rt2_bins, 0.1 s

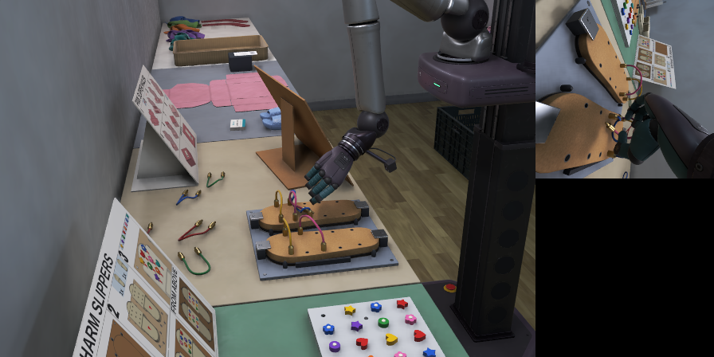R 501 205 72, 64 -23 -73, 39 92 5, 12, tips 17 28 106, 18 66 108, 6 43 75, -9 40 66, -22 39 60. Base. Camera 737 1403 689, -10 -90 -42, -99 13 -4

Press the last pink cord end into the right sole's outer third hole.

0 130 126 127 135 121 134 224 128 128 128 128 128 128 128 128 128 128 128 128 128 128 128 128 128 128
